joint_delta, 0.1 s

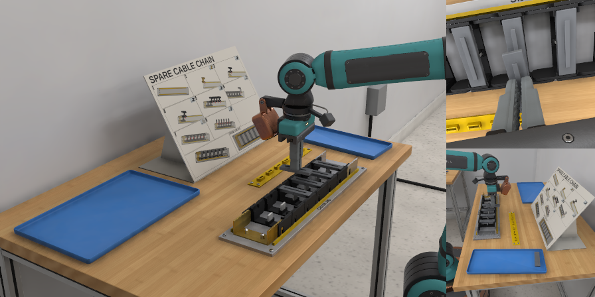R joints -31 -24 124 -1 80 13, 358 179 930, 0 -1 -100, -32 95 -1, 5. Camera -521 1189 1504, 70 -61 -37, -67 -75 -2

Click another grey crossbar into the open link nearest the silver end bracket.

R393509495505496631495
